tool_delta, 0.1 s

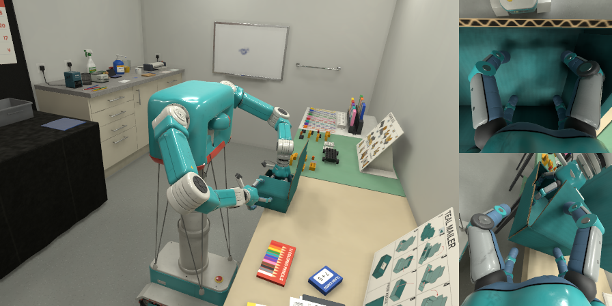R 162 671 1064, 55 38 75, 80 1 -59, 99, tips 0 -57 123, 60 0 123, 0 56 123, -56 0 123. L 279 716 1201, 0 100 0, -37 0 93, 100, tips 0 57 123, 57 0 123, 0 -57 123, -57 0 123. Base. Camera 1511, 2 41 91, 100 -5 0

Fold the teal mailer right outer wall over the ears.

R501506503500491500501t500500501i490500502m500500500r500500500 L499502508499499500499i496500501m500500501r503500500 B500500500
